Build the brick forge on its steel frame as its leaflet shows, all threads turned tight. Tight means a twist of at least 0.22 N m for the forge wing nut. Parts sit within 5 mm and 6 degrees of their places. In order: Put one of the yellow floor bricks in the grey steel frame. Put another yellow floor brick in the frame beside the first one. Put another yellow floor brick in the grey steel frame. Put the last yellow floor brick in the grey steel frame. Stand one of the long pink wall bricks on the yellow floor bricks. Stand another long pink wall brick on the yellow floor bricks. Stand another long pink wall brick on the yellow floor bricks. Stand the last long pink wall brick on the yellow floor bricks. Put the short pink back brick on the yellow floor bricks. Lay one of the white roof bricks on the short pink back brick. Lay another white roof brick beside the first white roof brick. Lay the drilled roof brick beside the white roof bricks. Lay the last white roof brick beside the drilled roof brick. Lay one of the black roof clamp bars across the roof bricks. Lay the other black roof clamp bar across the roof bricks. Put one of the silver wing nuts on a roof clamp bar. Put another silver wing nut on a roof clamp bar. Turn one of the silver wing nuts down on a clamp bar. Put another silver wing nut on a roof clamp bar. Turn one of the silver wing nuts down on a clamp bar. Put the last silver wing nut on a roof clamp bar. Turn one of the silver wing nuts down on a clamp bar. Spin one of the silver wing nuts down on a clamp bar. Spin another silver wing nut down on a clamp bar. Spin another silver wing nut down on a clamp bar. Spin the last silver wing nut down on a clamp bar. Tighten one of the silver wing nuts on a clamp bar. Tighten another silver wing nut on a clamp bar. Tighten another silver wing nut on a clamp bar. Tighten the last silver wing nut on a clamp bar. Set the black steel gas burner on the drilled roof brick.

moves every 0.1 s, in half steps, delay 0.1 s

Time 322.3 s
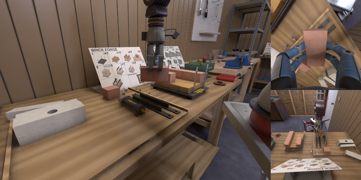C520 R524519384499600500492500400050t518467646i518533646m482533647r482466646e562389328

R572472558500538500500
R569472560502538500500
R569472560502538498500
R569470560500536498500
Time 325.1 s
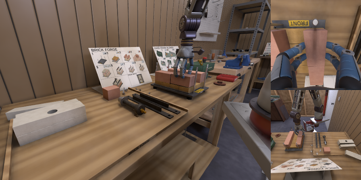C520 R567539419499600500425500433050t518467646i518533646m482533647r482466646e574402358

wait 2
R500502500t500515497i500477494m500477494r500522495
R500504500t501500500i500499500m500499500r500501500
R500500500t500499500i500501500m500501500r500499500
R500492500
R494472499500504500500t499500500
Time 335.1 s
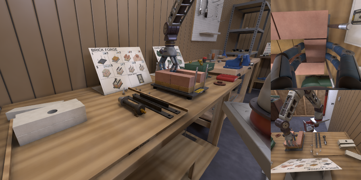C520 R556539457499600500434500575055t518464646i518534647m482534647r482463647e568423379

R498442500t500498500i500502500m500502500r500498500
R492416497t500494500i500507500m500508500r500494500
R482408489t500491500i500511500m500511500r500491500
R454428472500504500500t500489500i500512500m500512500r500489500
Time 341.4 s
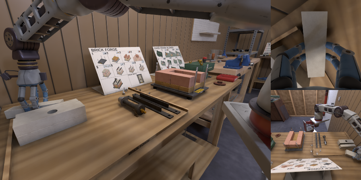C520 R399553366497600494473505596050t518466646i518533646m482532646r482466646e485464335

R543422523500496500500
R565434537500494500500
R579456547502494502500
R589468551502494502500
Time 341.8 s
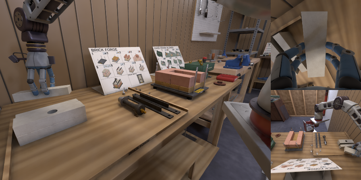C520 R411540373496600494469504595050t518466646i518533646m482532646r482466646e494444338

R591472551500492500500
R591474551500492500500
R589476553502494502500
R589474551502494502500
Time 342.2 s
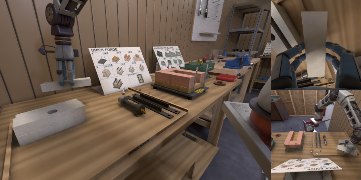C520 R431534385494600495464503593050t518466646i518533646m482532646r482466646e507428343

R589476551500492500500
R589474551500492500500
R589476553502494500500
R589476551502494500500
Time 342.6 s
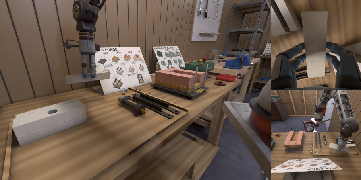C520 R451529396493600495459502591050t518466646i518533646m482532646r482466646e519419347

R587476551500492500500
R589476553500492500500
R589476553502494502500
R589476551502494502500
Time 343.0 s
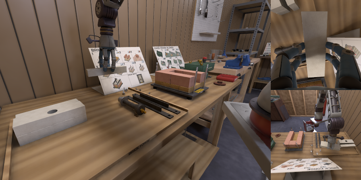C520 R470524408492600496454500589050t518466646i518533646m482532646r482466646e531412351

R589474551502492500500
R589476553502492500500
R589476551500494500500
R587476553500494500500
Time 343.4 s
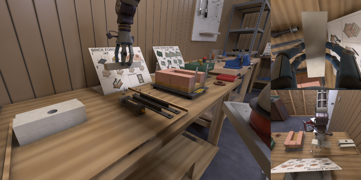C520 R490519419491600496449499586050t518466646i518533646m482532646r482466646e542408354

R587476553502492500500
R589476553502492502500
R589476551502494502500
R589482553502494500500
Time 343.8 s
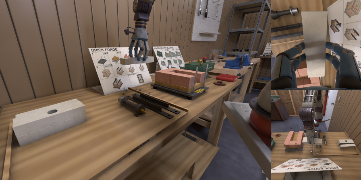C520 R509514430490599496445497583050t518466646i518533646m482532646r482466646e552406357

R589488553502492500500
R591494551502492500500
R591498551502494500500
R591500553502494502500
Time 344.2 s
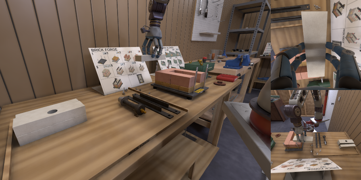C520 R529513442489599497440496580050t518466646i518533646m482532646r482466646e561407362

R591500553502492502500
R591498553502492500500
R585498550502494500500
R569500539502494500500
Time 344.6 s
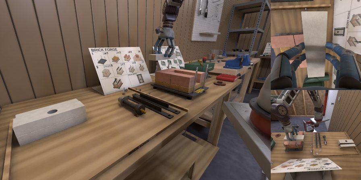C520 R549513453488599498436494577050t518466646i518533646m482532646r482466646e570411369

R548498528502496500500
R524498514
R509498506
hold
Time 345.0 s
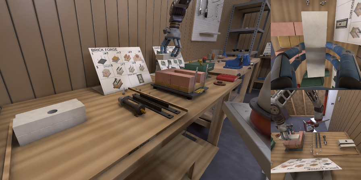C520 R556513457488599498435493575050t518466646i518533646m482532646r482466646e573413371

hold
R500520500
R500542502500500498500
R500556502
R500558500
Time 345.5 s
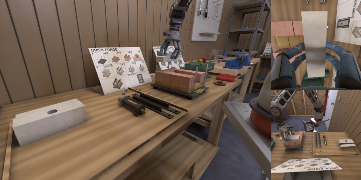C520 R556519458489599498435494575050t518466646i518533646m482532646r482466646e573416374

R500550500
R500536498
R500526500
R500518500
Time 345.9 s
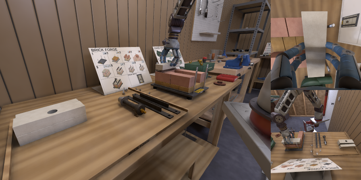C520 R556530457489599498435494575050t518466646i518533646m482532646r482466646e572419377

R500510500
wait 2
R500504500t500515496i500478495m500478494r500523494
Rt500499500i500499500m500499500r500501500
R500500500i500501500m500501500r500499500
R500492500
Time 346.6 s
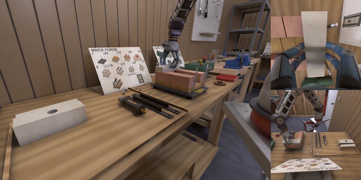C520 R556531458488599499435494575053t518464646i518534646m482533646r482464647e572420377

R498470498t500501500
R493444493t500499500i500501500m500501500r500499500
R470440473500498498500t500496500i500504500m500504500r500496500
R445452451497498495500t500493500i500508500m500508500r500494500
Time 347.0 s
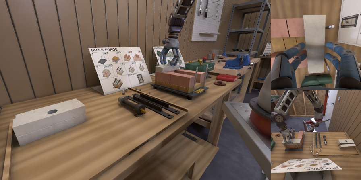C520 R555523456489599499434494575055t518464646i518535646m482535646r482463647e571415372

R427470436497500495500t500495500
R422486429497500495500
R419498426497500495500
R419506426495500495500
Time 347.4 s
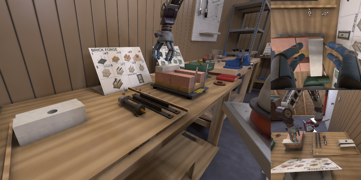C520 R539518442492600497434498575068t518458646i518542646m482542646r482458647e563407363

R419512426495498493500
R419514426497498493500
R419516426497500495500
R419516426495500495500
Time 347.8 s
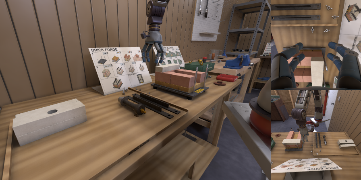C520 R521520425497600494433503574068t518458646i518542646m482542646r482458647e553405356

R419516426495498495500
R421516426497498495500
R420516428497500495500
R418516428497500495500
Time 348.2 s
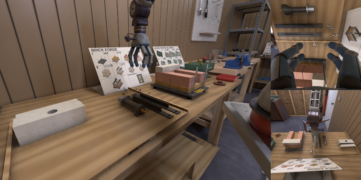C520 R503524409501600491433507574068t518458646i518542646m482542646r482458647e543405350

R418516428495498495500
R421516426495498495500
R421516426497500495500
R419516426497500495500
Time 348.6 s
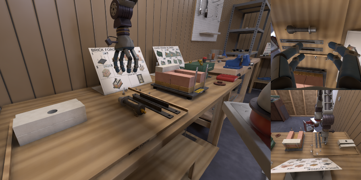C520 R485528393506599488433513573068t518458646i518542646m482542646r482458647e533407345

R418516428495500495500
R418516428495498495500
R419516426497498495500
R419518426497500495500
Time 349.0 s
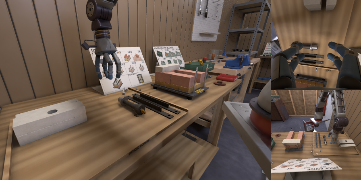C520 R467531377510598486433518572068t518458646i518542646m482542646r482458647e521413340

R421516426497500495500
R418516428496500497500
R418516428494500497500
R418518428495498495500
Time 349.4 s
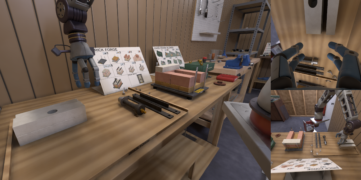C520 R449535361514598483434522572068t518458646i518542646m482542646r482458647e509420334

R419516426497498495500
R422516429497500495500
R438512443496500497500
R456510460496500497500
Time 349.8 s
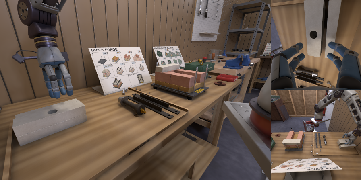C520 R432538345518596481434526570068t518458646i518542646m482542646r482458647e497431327

R477504480
hold
hold
hold
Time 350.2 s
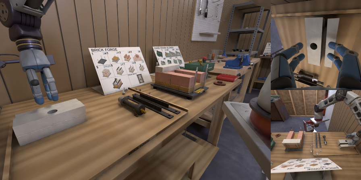C520 R428539341519596480434528570068t518458646i518542646m482542646r482458647e495433326

R500500500
hold
R502506502
R507518507502500502500
R509524509
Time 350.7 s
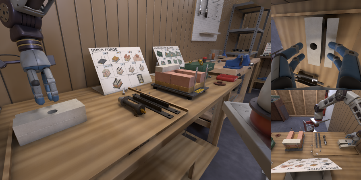C520 R429541342518596480434527570068t518458646i518542646m482542646r482458647e496433327

R507522507
R503518505500498500500
R502514502
R500510502
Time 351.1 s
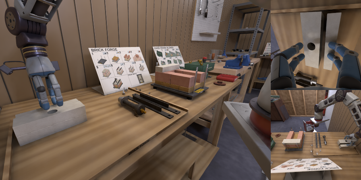C520 R430545343518596480433527570068t518458646i518542646m482542646r482458647e495435328

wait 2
Ri500501501
Rm500502501
R500500502
R495500505
R492500509i500502500m500503500
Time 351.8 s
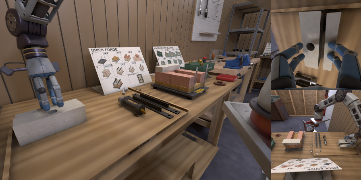C520 R430545343518596481433526570068t518458646i518542647m482541647r482458647e495435328

R490500511
R488500512m500503500
R486500514
R485500516i500499500
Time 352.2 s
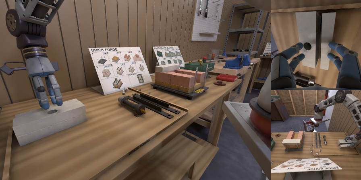C520 R427545346518596481433527570069t518458646i518543647m482543647r482458647e493438329

R485502516m500500499
R485504516m500499500
R483506516
R485508516m500499500
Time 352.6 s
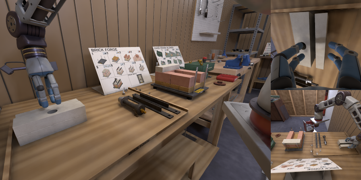C520 R424546349518596480433527570069t518458646i518542647m482543647r482458647e492443331

R485510516
R485510516
R488512514
R488512512
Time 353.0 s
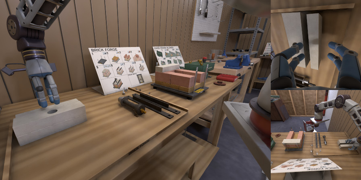C520 R421548353518596480433527570069t518458646i518542647m482543647r482458647e490448333

R488514512
R490514513
R492514511
R491516509
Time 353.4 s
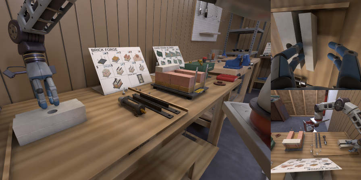C520 R419551355518596480434527570069t518458646i518542647m482543647r482458647e488454335

R491516507
R493518507
R495520505r500506501
R495520505t500505500i500495500m500495500r500508501
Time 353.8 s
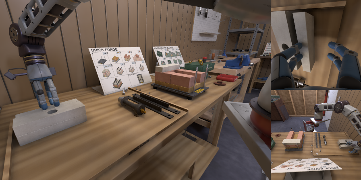C520 R417552357519596480434528569072t518454646i518542647m482543647r482450646e487459336

R493520505t500513499i500485498m500485498r500519500
Rt500523498i500474495m500474495r500532497
R495518503t500529496i500470492m500470492r500542494
Rt500523497i500487497m500487497r500535496
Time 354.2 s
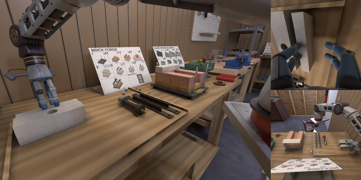C520 R417552357520596478434530569051t518456646i518523644m482523644r482451646e487461336

Rt500514499i500505502m500505502r500525498
Rt500506500i500516505m500516505r500516500
R493524505t500504500i500515504m500514504r500514500
R489512508t500501500i500514502m500514502r500509500
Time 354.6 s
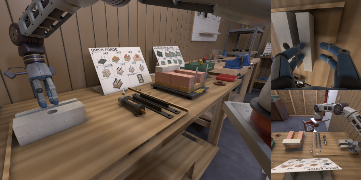C520 R417551357521595478434530569048t518460646i518524645m482524645r482455646e486462337

R488502510507502507500t500498500i500516501m500516501r500504500
R488502510507502507500t500496501i500515501m500515501r500502501
R489500508507500507500t500496501
R491496507507500507500
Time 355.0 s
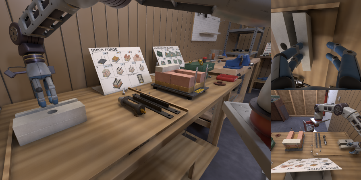C520 R414551360518596480434527570069t518457647i518542647m482542647r482455646e486462337

R493492507505500507500t500499500
R495496507505500505500
R495498505
hold
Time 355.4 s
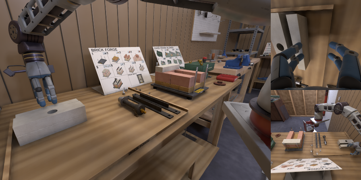C520 R413550361515598484433522571073t518455647i518544647m482544647r482456647e487459336

hold
hold
R509496497496500497500t500501500i500499500m500498500r500501500
R517492493493500493500t500505500i500495500m500495500r500505500
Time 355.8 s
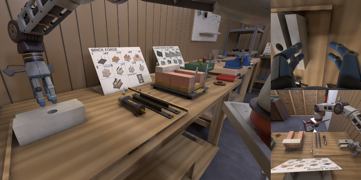C520 R413550361515598484433522571073t518455647i518544647m482544647r482456647e487459336

R522492491491500491500t500508500i500492500m500491500r500508500
R522496491489500490500t500510500i500489500m500489500r500511500
R522498491489500490500t500503500i500498500m500499500r500502500
R522500491489500490500t500508498i500488498m500488498r500512498
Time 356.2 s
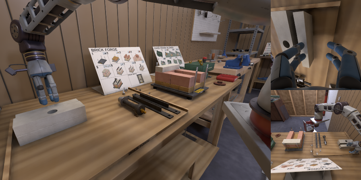C520 R418548359521595477435531569056t518464647i518536647m482535647r482465647e487460337

R522502491489500490500t500502500i500498500m500498500r500502500
R522506491489500490500t500504500i500496500m500496500r500504500
R522506491489500490500t500511498i500486497m500486497r500514497
R522506491489500490500t500501500i500499500m500499500r500501500
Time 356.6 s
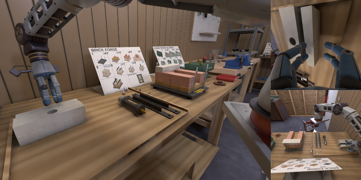C520 R423549357528591470437541566046t518469647i518531646m482530646r482469647e487462339

R520506491491500492500t500498501m500503501
R517504493493500493500t500495501
R511502496495500495500
hold
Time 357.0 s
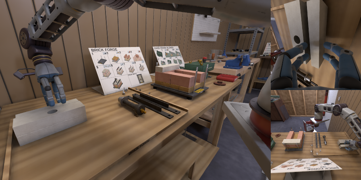C520 R427550355533588464440548563044t518470647i518530646m482530647r482471646e487463340

hold
hold
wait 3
R500502502
hold
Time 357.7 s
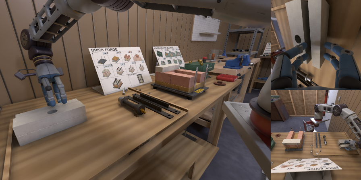C520 R427550355533587464440549563045t518469646i518530646m482530647r482470647e487463340

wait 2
R500502500
R500508498
R500512498
R500512500
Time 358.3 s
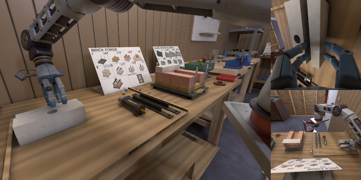C520 R427551355533587464440549563045t518469646i518530646m482530647r482470647e487464340

R500510500
R500510500
R500510500
R498508502
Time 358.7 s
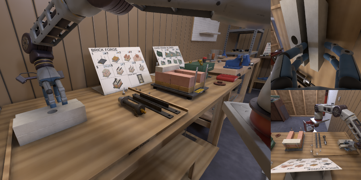C520 R427554355533587464440549563045t518469646i518530646m482530647r482470647e487466340

R497506504
R495504505502500502500
R495502507504500503500t500501500
R495500507506500503500
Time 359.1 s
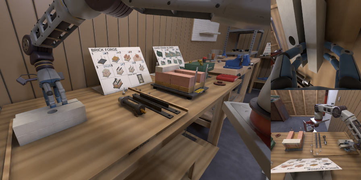C520 R426555356532588464439548563046t518469646i518530646m482530647r482469647e487467340

R493500507505500505500
R493498507505500505500
R492498509505500505500t500501500
R492498509505500505500r500502500
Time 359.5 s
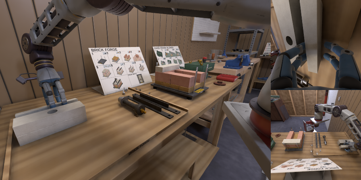C520 R425555357530590468438544565045t518469647i518530646m482530647r482469647e487465340

R493500507505500505500t500502500
R493500507505500505500
R493500507503500505500t501500500
R495500507503500505500t500499500r500499500
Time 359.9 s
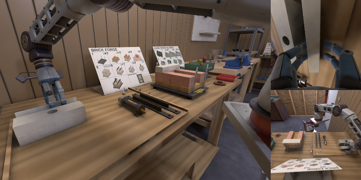C520 R423554359526592471437539567044t518471647i518530646m482530647r482470647e487463340

R495500505503500505500r500499500
hold
hold
hold
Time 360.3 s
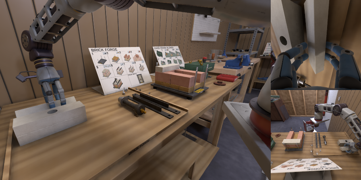C520 R422554360524593473436537567045t518470647i518531647m482531647r482470647e488462340

hold
R500502500t500498500i500501500m500502500r500498500
R500506500t500495500i500505500m500505500r500495500
R500506500t500492500i500510500m500508500r500491500
R500506500t500490500i500514500m500510500r500489500
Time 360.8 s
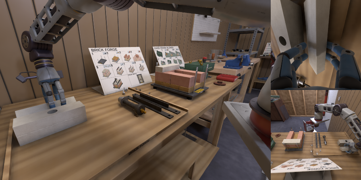C520 R422555360524593473436536567055t518465647i518536647m482535647r482465647e488463340

R500506500t500491500i500513499m500510500r500491500
R500506502i500505500m500508499
R500506502i500499500
R500506500
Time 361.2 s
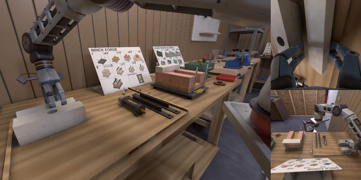C520 R422557360524593473436536567074t518456647i518546646m482546646r482457647e487464340

R498506500
R498504502i500497500m500498500
R497504504
R495500505i500497500
